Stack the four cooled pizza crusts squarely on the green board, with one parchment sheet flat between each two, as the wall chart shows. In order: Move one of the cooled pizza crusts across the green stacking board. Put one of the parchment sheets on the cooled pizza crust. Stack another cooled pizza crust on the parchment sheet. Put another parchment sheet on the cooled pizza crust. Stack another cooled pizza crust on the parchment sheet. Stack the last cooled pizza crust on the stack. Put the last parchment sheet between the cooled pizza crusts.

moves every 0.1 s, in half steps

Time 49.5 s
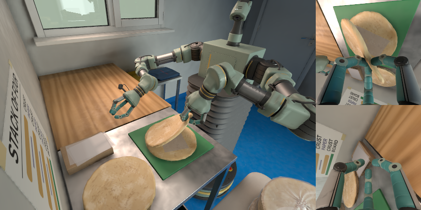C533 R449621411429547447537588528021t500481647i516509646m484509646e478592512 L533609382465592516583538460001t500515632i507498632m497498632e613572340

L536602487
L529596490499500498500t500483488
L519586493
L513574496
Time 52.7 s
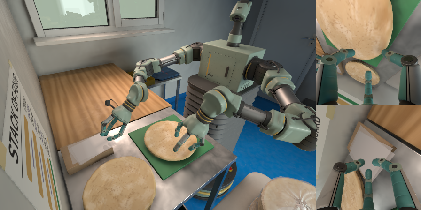C533 R447630383439562450547579540022t500481647i517510647m483510647e483589484 L525621362460592505591540488072t500544647i538478646m462478647e615580340

R567518567474500529500i500499500 L428492436499470503500
R548512547481500521500 L428502437499472503500
L431510438497472504500
L434518439498472505500
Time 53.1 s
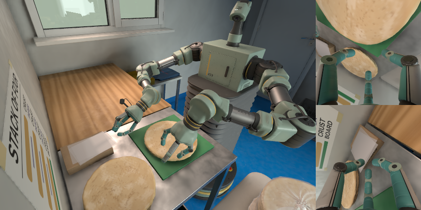C533 R455632392432547443536588530022t500481647i517509647m483510647e483599495 L512621350459591498591541504072t500544647i538478646m462478647e606581343

L435522441498472505500
L435522441500472504500
L439520445499474503500
L459512462499482503500
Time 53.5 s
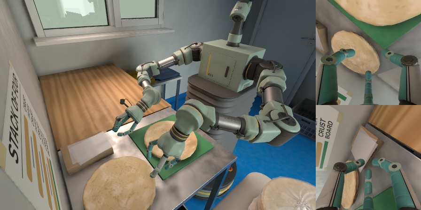C533 R455632392432547444536588530022t500481647i517509647m483509647e483599495 L501626339458590491588543519072t500544647i538478646m462478647e596583347

L480504483
hold
hold
hold
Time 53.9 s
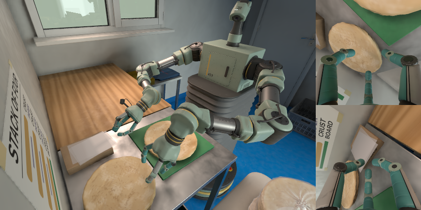C533 R455632392432547444536588530022t500481647i517509647m483509647e483599495 L498626337458590489587544522072t500544647i538478646m462478647e593583348

hold
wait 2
R502498504 L500496504
hold
hold
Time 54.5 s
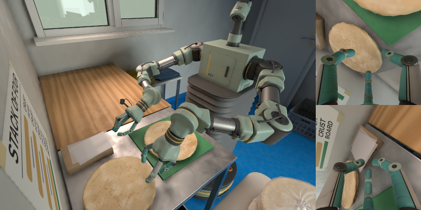C533 R455632392432547444536588530022t500481647i517509647m483509647e483599495 L498627337458590489587544522072t500544647i538478646m462478647e593583348

R487506497500496500500 L494518510501490497500
R474514493500494500500 L488536517501482493500
R470520490500494500500 L484544517501482493500
R477520489 L483530506
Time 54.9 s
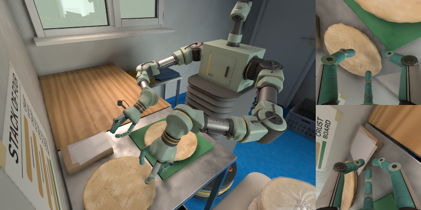C533 R452634391433547442535588531022t500481647i517509647m483509647e483598495 L496632339461591486587541529072t500544647i538478646m462478647e589584350

R484514486 L473514496501496502500
R486506485t500504500i496498500m504498500 L462502487500500504500
R490498489t500505500i495498500m505497500 L455498487498500505500
R494496496t500505500i495497500 L455494487496500506500
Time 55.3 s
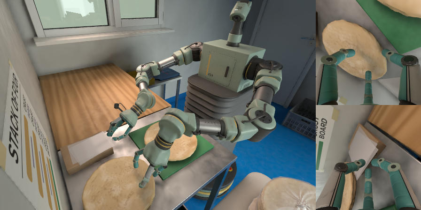C533 R449636388434547442535588531016t500484647i514508647m486508647e483599493 L490634337460591486586542530073t500545647i538478646m462478647e584585354

Rt500505500i495497500m505497500 L457494486496500506500
R501498502t500503499i496498498m504498498 L457494486496500506500
Rt500505498i494496497m507496497 L458496487496500506500
Rt500501500i497499499m502499499 L462494487497500508500t500498500
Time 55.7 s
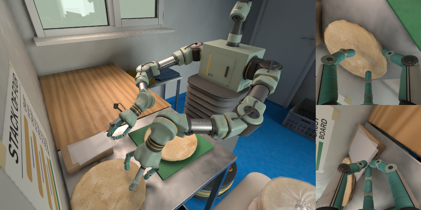C533 R448636388434547442535588531005t500489646i509505646m491505646e483599493 L482633334458589485584545530073t500545647i538478646m462478647e576584359

Rt500503499i495497498m505497498 L476488492493500517500
L492482497489500528500
Rt500503498 L503478501486500538500t500494499
R502496499 L507474501484500544500t500492499
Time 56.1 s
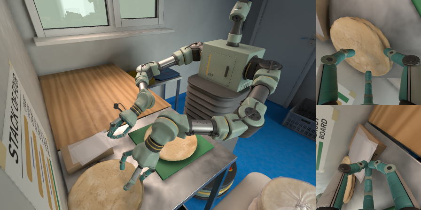C533 R449636388434547441535588531001t500490646i507504645m494504645e483599492 L479631333447582480578557527076t500550647i538478646m462478647e580587357

R504488503t500503499 L505474502485500546500t500490499
R504476504 L504474503484500548500t500489499
R502456504 L502476504484502548500t500489499
R497436499 L502476504484502548500t500488499
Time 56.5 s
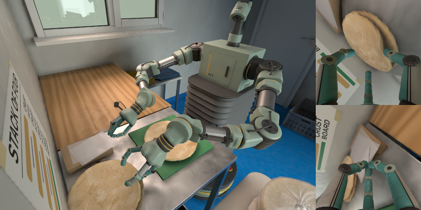C533 R449633389434547441535588531000t500490646i506504645m494504645e483597493 L480627333428564474560577521074t500547646i538478646m462478647e593594351

R489414492 L502476504485502546500t500489499
R485402487 L501478502486500543500t500491500
R481392485 L501480502486500538500
R482390487500498500500 L500482500487500533500t500498501
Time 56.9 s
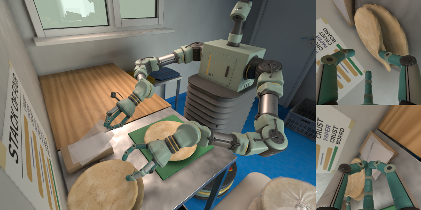C533 R447618387434547442535588531000t500490646i506504645m494504645e481588491 L480622334415543470540590514067t500537645i538478646m462478647e600604351

R492388497500488500500i498498499m501499499 L496488497491500522500t500501502e509528509
R504386512500474500500 L489496496t500502496i496502495m504502495
R513386521500466500500 L484500495t500503495i495502494m504502494
R516392523500464500500t500502499 L482502496500500500500t500502494i492504490m507504490
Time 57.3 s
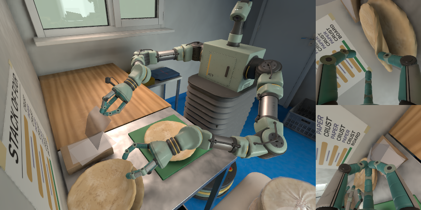C533 R447598387441547434531588535001t500490646i507504645m494504645e478576496 L479621333411534469532594511060t500534641i535480643m465480643e602607352

R513424516500474500500 L487502496500500496500t500500495i496502494m503502494
R506460508 L494502496503500492500t500497495i494504493m506504492
L499506498504500489500t500494496m505503495
L502504499504500487500i493504496m507504496
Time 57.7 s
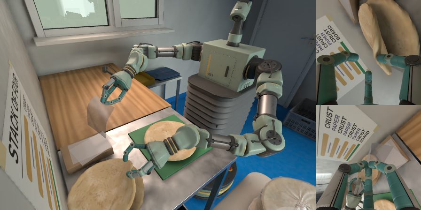C533 R448589389449547428527588538001t500490646i507504645m494504645e477569501 L478621333413538469536592513046t500529633i528484634m472484634e599604351

L503502501505500484500t500496500i491505498m510505498
L505500502506500481500t500497501i489506499m511506499
L506500504507500479500t500497501i490506500m511506500
L508500503507500479500t500503501i496502500m504503500
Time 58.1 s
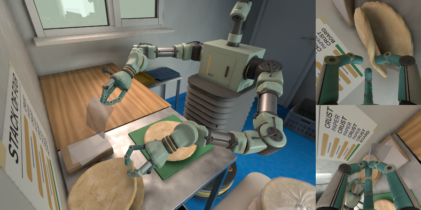C533 R448589388449547428527588538001t500490646i507504645m494504645e477569501 L478623333417548471546588516027t500524632i518490633m483490633e597599350

L506496504t500497501i496502500m504503500
L504494503503500492500i496503500m504503500
hold
L501494502t500495500i496503500m505502500
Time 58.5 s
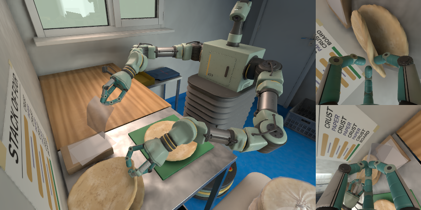C533 R448589388449547428527588538001t500490646i507504645m494504645e477569501 L479623333421554472551584518018t500522632i513493633m487493633e596596350

Lt500495500i495502500m505502500
Li495502500m505502500
Lt500496501i495502500m505503500
Lt500496501i495503500m505503500
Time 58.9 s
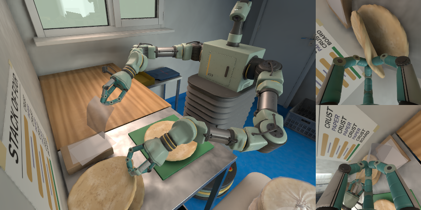C533 R448589388449547428527588538001t500490646i507504645m494504645e477569501 L479622333421554472552584518008t500518632i508495633m492495633e596596350

R509498504500498500500 L504492503t500495501i495503500
R543498519500484500500 L508468507503500492500t500501500i495503499m506504499
R582498535500470500500 L513436512507500483500t500501499i494504498m506504498
R609496548500458500500t500503499 L518398518509500478500t500495497i494504495m506504495
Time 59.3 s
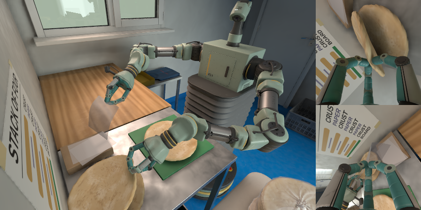C533 R454589391454547424524588540001t500490646i507504645m494504645e476569505 L480619333423558473555582519005t500519634i505497634m495497635e595592349

R620496552499454498500 L521376525508500476500t500486493i487507488m513508487e476394492
R622496551499454498500 L525364528508500476500t500480488i480511479m521511478e472390498
R625496549500454500500 L528362524508500476500t500480487i478512477m522512476e470390504
R624496547500452500500t500502499m501499500 L529368526509500478500e472394512
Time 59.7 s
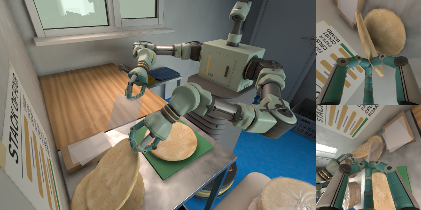C533 R476589399476547415513589545001t500490646i507504646m494504645e476569518 L483597337432569476566572523001t500515633i505498633m495497634e592574348

R624496547500452500500i498499499 L528376524507500479500e475400517
R623498548500452500500t500501499i499499499 L523402520507500483500e478422518
R619498541500456500500i499499500m500499500 L517428516504500487500m522513477
R597504501500468500500t500501500 L513450512504500489500
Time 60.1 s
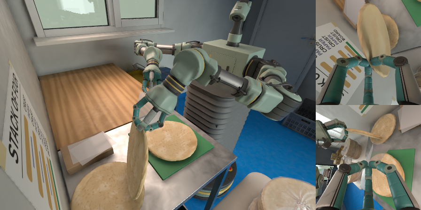C533 R497589407500546411499589546002t500490646i507504646m493504645e476568526 L488580341440577479573563526001t500514633i505497633m495497634e589559350

R570508452 L511456508503500492500
R552514416t500502499i498499499m501499499 L506470504
R543516403t500502499m501499500
R541516403i499499499 L504494500
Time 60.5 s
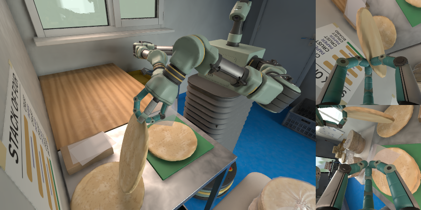C533 R508591396507547412496588546002t500490646i507504646m493504645e476570512 L488575342443580480575560526001t500514633i505498633m495497633e587554352

R539516413t500501500
R528526448m499500500
R513540487i499500500
R504552516
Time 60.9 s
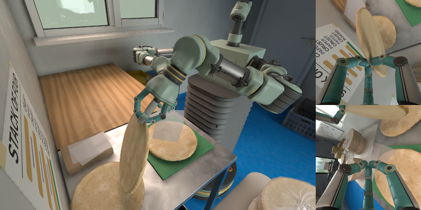C533 R513596385507547412496588547002t500490647i507505646m492504646e477574499 L489575342443580480575560526001t500514633i505498633m495497633e587554352

R498552528
R499548538502500499500i500499500
R499544547504500500500
R498540555507500501500
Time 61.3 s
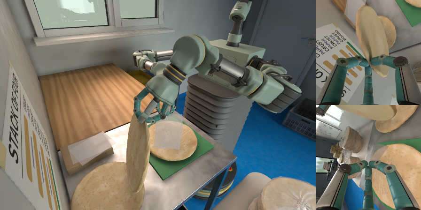C533 R512605390507548412496588547003t500490647i508505646m492505646e477581505 L489575342443580480575560526001t500514633i505497633m495497634e588554352

R497538557507500501500
R498538559509500500500
R497540557509500500500
R498542546510500502500
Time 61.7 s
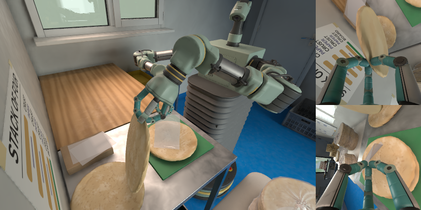C533 R511612400507552415496586552003t500490647i508505646m492505646e477583514 L489575342443580480575560526001t500514633i505497633m495497634e587554352

R500544531510500502500
R500546522512500501500
R501546520512500501500
R501548520512500501500
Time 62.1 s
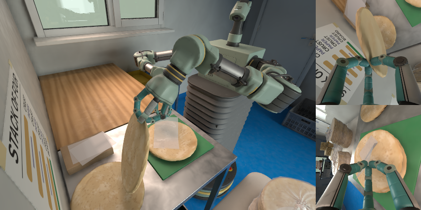C533 R511621405506557418496582557003t500490647i508505646m492505646e477585517 L489575342443580480575560526001t500514633i505497633m495497633e587554352

R502548521512500501500e503518505
R499546521512500501500e503518505
R499544521512500501500
R500528513t500499500i501500500m499501501
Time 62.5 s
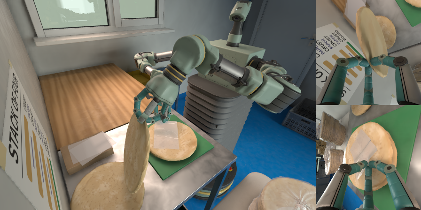C533 R511630409506563422495578562003t500490647i508505646m492505646e477588518 L489575342443580480575560526001t500514633i505497633m495497633e587555352

Rt500496500i504502500m496502501
Rt500495500i506503500m494503501
Rm495503500
hold
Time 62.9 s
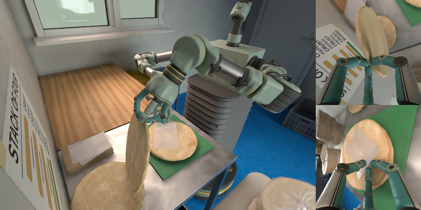C533 R511632410506564423495577564012t500485647i512507646m488507647e477588518 L489575342443580480575560526001t500514633i505497633m495497633e587555352

Rt500499500
hold
Rt500496500i504502500m497502500
R504494503t500496500m496502500
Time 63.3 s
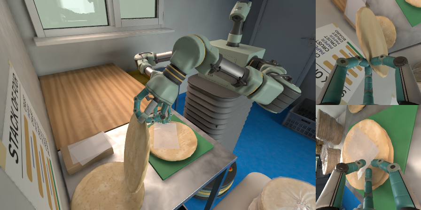C533 R511632409506564423495577564016t500484647i514508646m486508646e477588518 L489575342443580480575560526001t500514633i505497633m495497633e587555352

hold
R502492504
R501492506
R500488522
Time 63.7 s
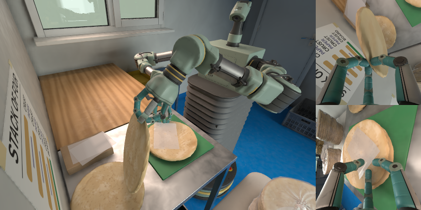C533 R511631410506564423495577564023t500480647i517510646m483510647e477588519 L489575342443580480575560526001t500514633i505497633m495497633e587555352

R498480541i499500500m501500500
R499456552
R493434548500502500500
R473436531498514501500
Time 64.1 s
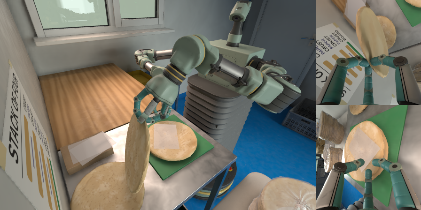C533 R510625417506564423495577563022t500480647i516510646m483510647e477583526 L489575342443580480575560526001t500514633i505497633m495497633e587555352

R446454513495526503500
R428474500493536504500
R420480497493540504500
R420480496493542504500
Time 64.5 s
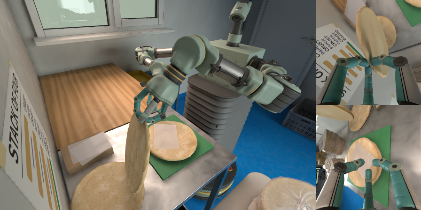C533 R498619418491561421506579561022t500480647i516510646m484510647e477580530 L489575342443580480575560526001t500514633i505497633m495497633e587555352

R419480498491542504500
R420480496491542504500
R420482497491542504500
R420492496491542504500
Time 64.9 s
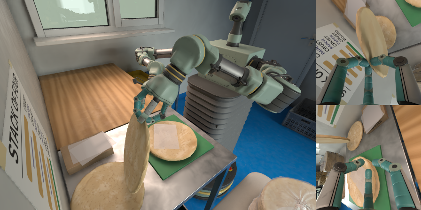C533 R483615418470557423518582554022t500480647i516510646m484510647e477582529 L489575342443580480575560526001t500514633i505497633m495497633e587555352

R420504496491542504500
R420512496491542504500t500501500
R420514496493542504500
R420516496493542504500
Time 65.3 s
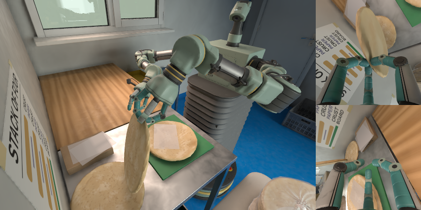C533 R468617417450552431529585544022t500481647i516510646m484510647e477586525 L489575342443580480575560526001t500514633i505497633m495497633e587555352

R420514496492542506500
R421516495492542506500
R425514497491540504500
R448510499495528503500
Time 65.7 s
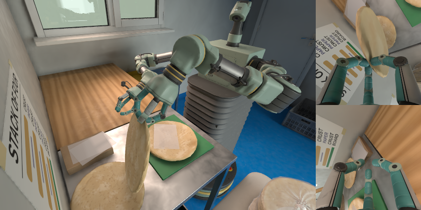C533 R453620417433548443536588531022t500481647i516510646m484510647e478591519 L489575342443580480575560526001t500514633i505497633m495497633e587555352

R475502499
hold
hold
hold
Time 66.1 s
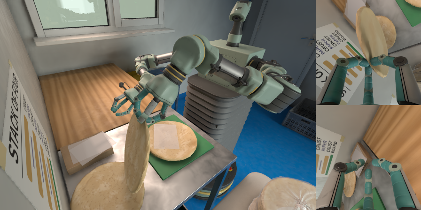C533 R449621417429547447538588528022t500481647i516510646m484510647e478592517 L489575342443580480575560526001t500514633i505497633m495497633e587555352

hold
hold
hold
R504496500
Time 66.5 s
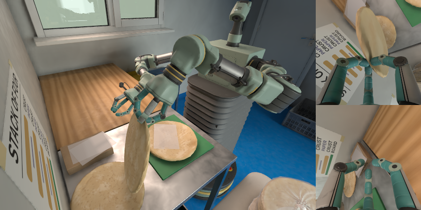C533 R449621416429547447538588528022t500481647i516510646m484510647e478592517 L489575342443580480575560526001t500514633i505497633m495497633e587555352

L504496500
hold
hold
L504496503
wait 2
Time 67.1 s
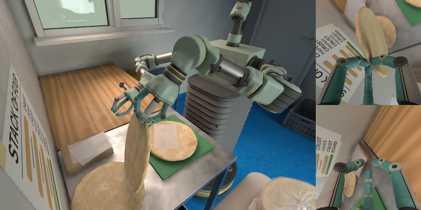C533 R450621416429547447537588528022t500481647i516510646m484510647e478592517 L489575342443580480575560526001t500514633i505497633m495497633e588555352

hold
hold
hold
R538498486504492496500
R572500470510482493500
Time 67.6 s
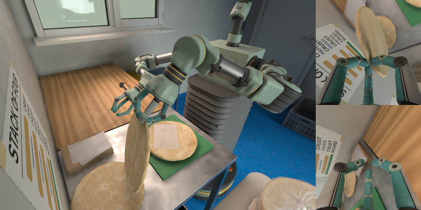C533 R451621416430547447538588529022t500481647i516510646m484510647e478592517 L489575342443580480575560526001t500514633i505497633m495497633e588555352

R601500456513474489500
R606500453513474489500
R608500453513474489500
R606500453513474489500
